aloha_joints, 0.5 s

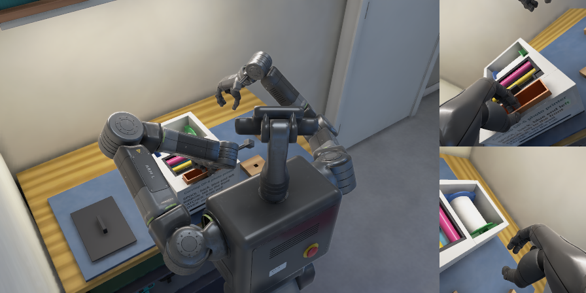R joints 62 35 -28 97 55 -96 9, 546 -225 276, 2 -1 -100, 90 43 2, 32, tips 15 23 124, 24 71 126, 7 70 126, -10 40 66, -22 39 60. L joints 114 6 -111 123 61 -85 125, 370 -34 191, 11 1 -99, -99 -4 -11, 1, tips 15 -38 124, 24 -54 126, 6 -54 126, -10 -42 56, -22 -42 51. Torso joints 328. Base. Camera -500 435 1222, 63 -37 -68, -52 -85 -1
[1.989, 0.097, -1.936, 2.151, 1.067, -1.482, 2.177, 0.01, 0.015, -0.038, 0.124, 0.024, -0.054, 0.126, 0.006, -0.054, 0.126, -0.010, -0.042, 0.056, -0.022, -0.042, 0.051, 1.076, 0.617, -0.484, 1.696, 0.968, -1.673, 0.148, 0.33, 0.015, 0.023, 0.124, 0.024, 0.071, 0.126, 0.007, 0.070, 0.126, -0.010, 0.040, 0.066, -0.022, 0.039, 0.060, 0.328, 0.000, 0.000, 0.000]

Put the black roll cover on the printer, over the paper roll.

[1.995, 0.096, -1.937, 2.150, 1.071, -1.477, 2.176, 0.13, 0.015, -0.033, 0.124, 0.024, -0.061, 0.126, 0.006, -0.061, 0.126, -0.010, -0.040, 0.061, -0.021, -0.039, 0.056, 1.076, 0.617, -0.485, 1.698, 0.967, -1.673, 0.150, 0.33, 0.015, 0.023, 0.124, 0.024, 0.071, 0.126, 0.007, 0.070, 0.126, -0.010, 0.040, 0.066, -0.021, 0.039, 0.060, 0.328, 0.000, 0.000, 0.000]
